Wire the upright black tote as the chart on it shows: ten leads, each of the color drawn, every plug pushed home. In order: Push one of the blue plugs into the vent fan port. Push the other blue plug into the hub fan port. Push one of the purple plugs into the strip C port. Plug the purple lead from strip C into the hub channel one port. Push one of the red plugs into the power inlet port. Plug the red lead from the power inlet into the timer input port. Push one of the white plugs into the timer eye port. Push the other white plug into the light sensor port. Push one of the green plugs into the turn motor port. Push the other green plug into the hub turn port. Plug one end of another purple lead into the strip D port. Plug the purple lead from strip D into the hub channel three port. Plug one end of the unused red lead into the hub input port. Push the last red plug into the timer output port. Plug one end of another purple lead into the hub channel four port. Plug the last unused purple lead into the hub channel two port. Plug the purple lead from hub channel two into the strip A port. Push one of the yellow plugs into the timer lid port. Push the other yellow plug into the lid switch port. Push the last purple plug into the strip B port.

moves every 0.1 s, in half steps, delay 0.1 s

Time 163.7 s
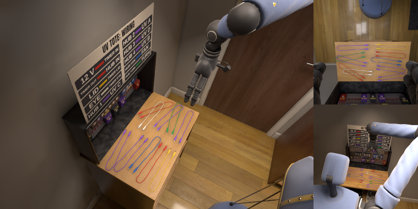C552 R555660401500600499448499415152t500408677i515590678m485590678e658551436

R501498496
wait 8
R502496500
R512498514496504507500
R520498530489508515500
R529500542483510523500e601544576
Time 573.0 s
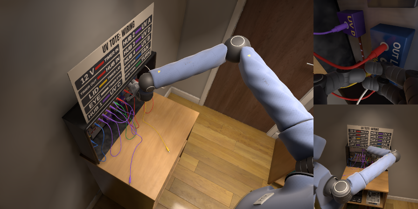C552 R477742465469566568450428548000t500488658i515507659m485504660e597636438

R486484487
R491488490
hold
Rt500505498i500499499
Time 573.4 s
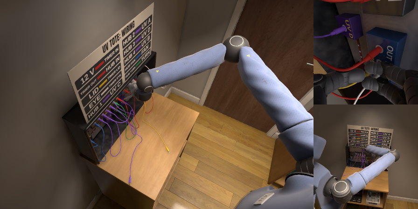C552 R476740463470566569450428548000t500487658i515507659m485504660e595635437

Rm500497498
hold
R495496495500500502500t500506497i500499500m500496498
R494494493501500512500i500498500
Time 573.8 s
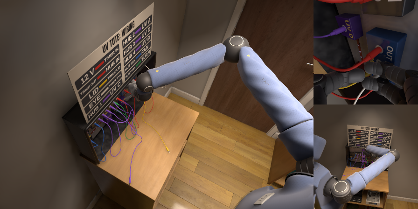C552 R475740463470566569451428548000t500487659i515507658m485504660e594635437

R496492493501500522500t500507496i500498499e544532520
R496492493501500531500e568554526
R496492493500500535500t500508496i500499499m500495497e578566530
R496490493500498535500e587568526
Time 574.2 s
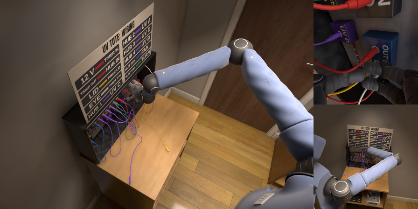C552 R475739462460560569464420548000t500487659i515505658m485504660e602641441

R494490493500498535500t500509495i500498499m500494496
R496490493499498535500
R494488493498496533500
R492490500499496523500t500510494i500498499m500492496
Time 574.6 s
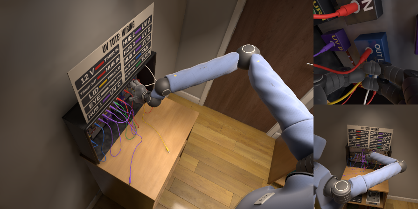C552 R474738461447550569484415549000t500488659i515504657m485504660e617651445

R487494505
R484494508t500511494
R482496509
hold
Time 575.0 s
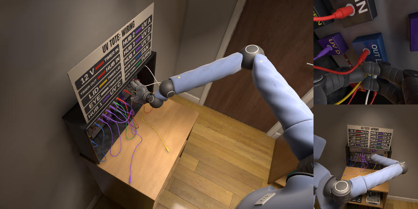C552 R474738461443546568489414549000t500487658i515502656m485504659e621652446

hold
hold
R492494502
R496494501t500507496i500504501m500498499
R498494499t500498499i500512503m500508501e500494502
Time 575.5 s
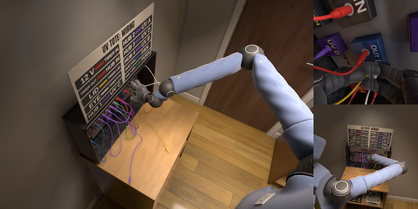C552 R473738462443546568489414549000t500487659i515502656m485504659e621651446

R499494496t500492500i500516503m500514501e500494500
R504494493t500490501i500514503m500516502e504496501
R516494488t500491501i500508501m500514501
R529486476t500497500m500506500
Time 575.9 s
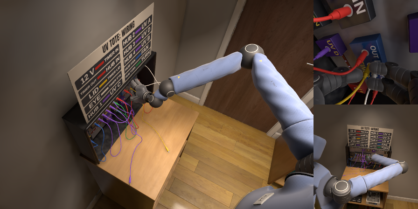C552 R473737462442546568489414549012t500481658i515517660m485515660e621650446

R540478463500500498500m500501500e528498505
R551470450504490491500e541478506
R560466442510478481500e557462504
R561466439515466469500e561448503
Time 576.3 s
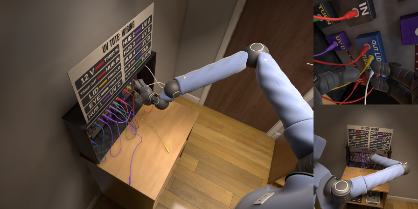C552 R482734455441547566486414548020t500478658i515520660m485521660e629648447

R559472438521454460500e564434499
R551480440524446455500e563438497
R543488440526444454500e554448495
R537496441528442454500e542452494
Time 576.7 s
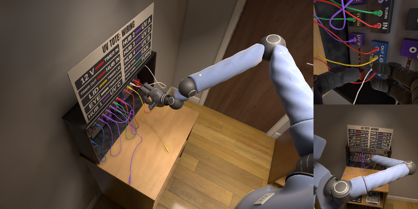C552 R494728442435554554452416525019t500478658i515520660m485520660e641636447

R533500440528440456500e533458494
R529502443529440458500e527462493
R527504444529438458500e515460492
R525504444529438458500e500462492
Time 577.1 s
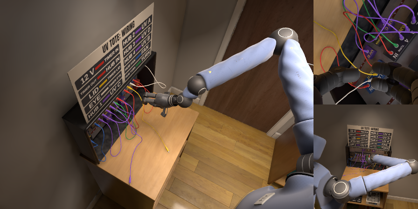C552 R501729430434564539426435481019t500478658i515520660m485520660e647626445

R523504445529438460500e494458491
R522504447529436460500
R522504447531436459500
R522502447530436462500e468452487
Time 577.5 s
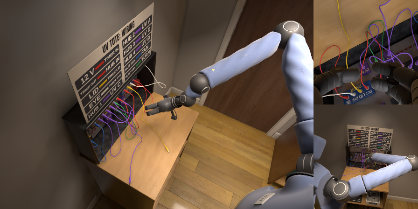C552 R507731418440576525431466436019t500478658i515520660m485520660e646617443

R522502447530436462500e457448484
R524504447527436460500e459476492
R522504447527434460500e453488493
R522504447525434461500
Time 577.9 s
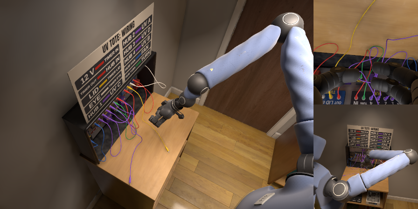C552 R512732407452586517465499406019t500478658i515520660m485520660e637608441

R520504448525434461500
R521504443525436461500e414450470
R520504441523436461500e404450462
R522504441523434459500e399450457
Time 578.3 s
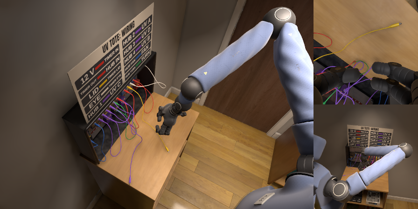C552 R517734396469594515516520403019t500478658i515520660m485520660e622600436

R524504440520434458500e390454449
R526506438518436456500e384460440
R525508434517436454500e379466435
R526508430516438455500e374472426
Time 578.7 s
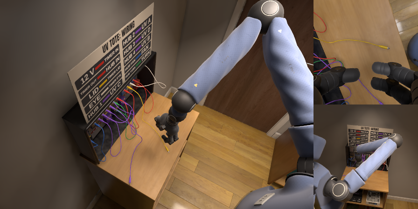C552 R523736384489598519565522427019t500478658i515520660m485520660e599590425

R527508427514442455500e374476418
R529508427510448458500e380486416
R526508432509456463500
R523506445505468470500
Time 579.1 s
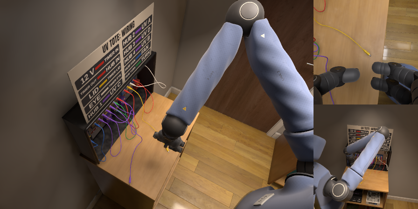C552 R530738370508596528593503463019t500478658i515520660m485520660e574584408

R517506461503480479500e443490444
R509502479501490489500e469484460
R503498489
hold
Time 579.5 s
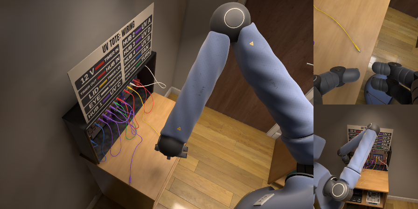C552 R534739362518593533597489480019t500478658i515520660m485520660e560582396

hold
R498510507499512502500
R497522513496526507500
R499530519492542510500
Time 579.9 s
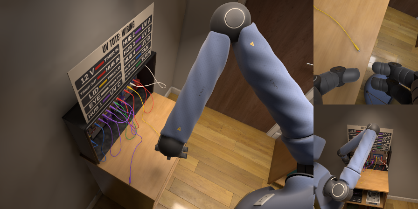C552 R534740362518593532597489477019t500478658i515520660m485520660e561583397

R499534523491556513500e546546567
R499534523491566513500e552550569
R498534523490572511500e557556572
R497532521492574508500
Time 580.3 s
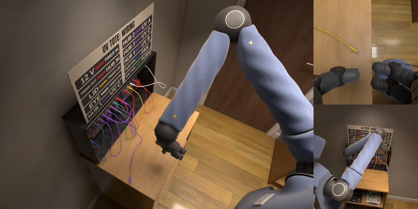C552 R533747367521596519581494442019t500478658i515520660m485520660e569592410

R499530521491574506500
R499530519493572504500
R499530519492572500500e559558553
R499530519493572498500e555558548
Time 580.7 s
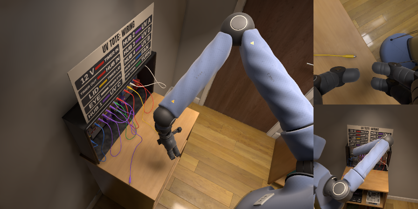C552 R533755372523597500539491408019t500478658i515520660m485520660e582604424

R499530521495574495500e557562548
R499530521494574493500e556560542
R499534521494574491500
R499536523495572489500
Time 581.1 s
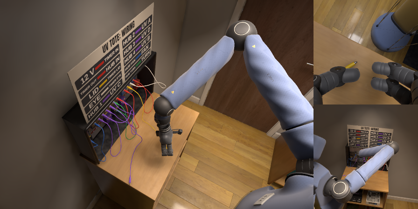C552 R533762376522596483484486402019t500478658i515520660m485520660e593616433

R499538527497570488500
R499544527497560488500e539560525
R499546527496546491500e527552516
R498542525499526494500
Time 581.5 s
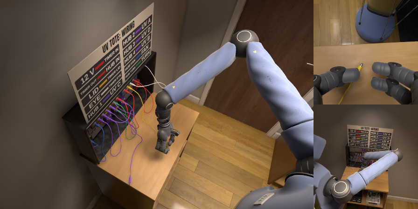C552 R532771382519593470438487423019t500478658i515520660m485520660e603630440

R499534519500510498500
R499516511
hold
hold
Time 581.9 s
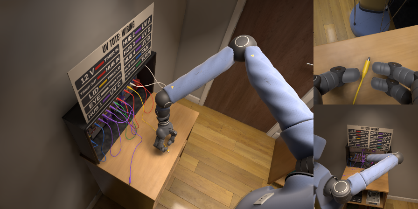C552 R532778387517592466428488432019t500478658i515520660m485520660e604636441

R501498496
hold
hold
R500500498500498500500
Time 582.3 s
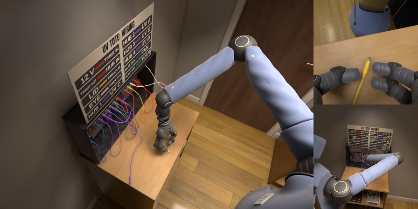C552 R532778386517592466428488431019t500478658i515520660m485520660e605636441

R501504498502496501500
R501508498502496501500
R499508496
R499508496
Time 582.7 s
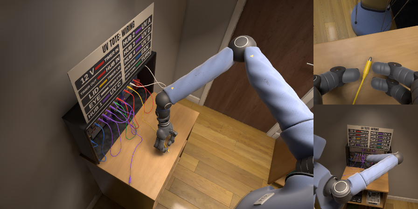C552 R532780387517593467430488430019t500478658i515520660m485520660e604637441

R500508498
R500508498
R500508498
R500508498
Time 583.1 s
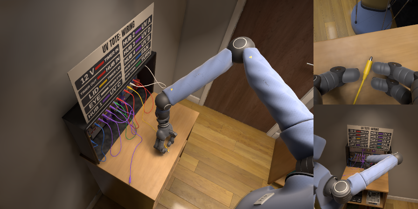C552 R532782386517593467430488430019t500478658i515520660m485520660e603638441

R500496498
hold
Rm500500501
hold
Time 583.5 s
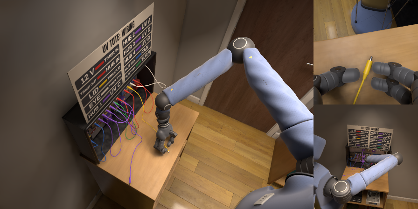C552 R532782387517593467430488430019t500478658i515520660m485520660e603639441

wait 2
R501498498t500503500i500497500m500497500
Rt500505500i500495500m500495500
hold
Rt500504500i500495500m500495500
Rt500503500i500495500m500495500
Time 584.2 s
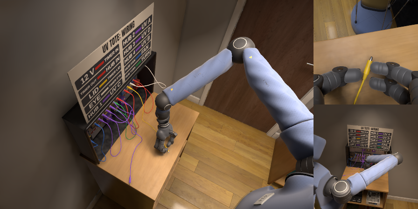C552 R532782387517593467430488430013t500482658i515517660m485517660e603639441

Rt500503500i500495500m500495500
Rt500503500i500501500m500496500
Rt500504500i500502500m500496500
Rt500499500m500496500
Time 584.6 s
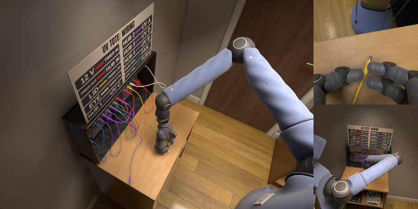C552 R532782387517593467430488430004t500485659i515512660m485511660e603639441

Rt500501498i500496499m500499499
Rt500504497i500493498m500497498
hold
R499500496t500505498m500497499
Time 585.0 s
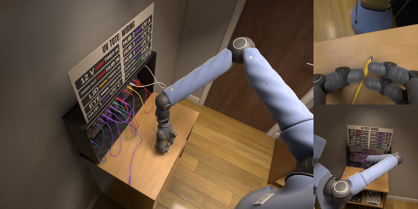C552 R532782387517593467430488430001t500486658i515511659m485509659e603639441

Rt500503498i500499500m500497499
Rt500504498i500499500m500496499
hold
Rt500505498i500498500m500496499
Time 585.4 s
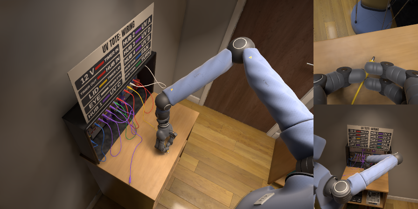C552 R532782386517593467430488430000t500489657i515507658m485508659e603639441

Rt500506497i500497499m500495498
Rt500506497i500497499m500494498
Rm500495499
Rt500503499i500500501m500497500
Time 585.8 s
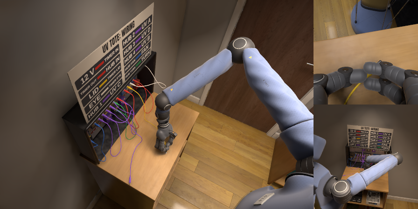C552 R532782386517593467430488430000t500491657i515505657m485507658e603639441

Rt500501500i500501502m500498501
R501500498i500501501m500498500
hold
hold
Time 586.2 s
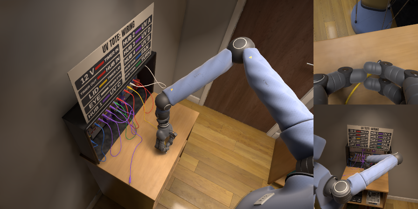C552 R532782386517593467430488430000t500490658i515505659m485507659e603639441

R501492498
R501484498
R500472498t500502499
R500462498
